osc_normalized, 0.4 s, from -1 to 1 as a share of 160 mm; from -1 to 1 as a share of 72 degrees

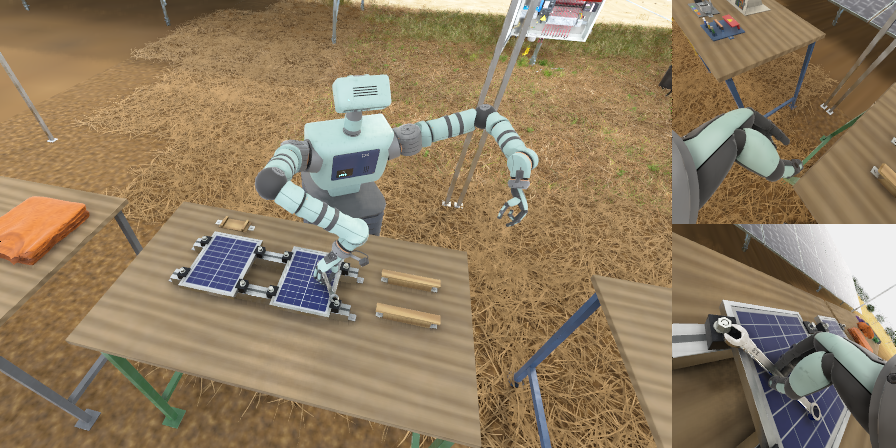R 495 -230 68, 3 0 -100, 2 -100 0, 8, tips 13 29 104, 18 50 105, 4 51 105. L 520 398 191, 13 -72 -68, -67 -57 47, 15, tips 13 -20 104, 13 -59 105, 5 -37 62. Base. Camera 1122 -432 966, -67 24 -70, 31 95 3

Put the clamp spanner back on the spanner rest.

[-0.006, -0.004, 0.063, 0.000, 0.000, 0.000, 1.00, -0.001, 0.016, -0.006, 0.000, -0.007, -0.001, 0.000, 0.000, 0.000, 0.000, 0.000, 0.000, 0.000, 0.000, 0.000, 0.62, 0.000, 0.000, 0.000, 0.000, 0.000, 0.000, 0.000, 0.000, 0.000, 0.000, 0.000, 0.000]
